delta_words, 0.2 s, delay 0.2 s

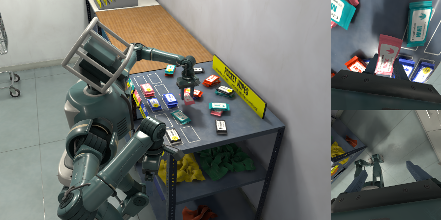R -33 815 753, -1 100 0, -15 0 -99, 110. L 125 1002 1520, 0 100 0, -95 0 -31, 41. Base. Camera 1065, 0 58 81, 100 -1 0

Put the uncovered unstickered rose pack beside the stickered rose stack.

R right 0 tipaway 0 L left 74 up 12 away 93 tipaway 0 open 3
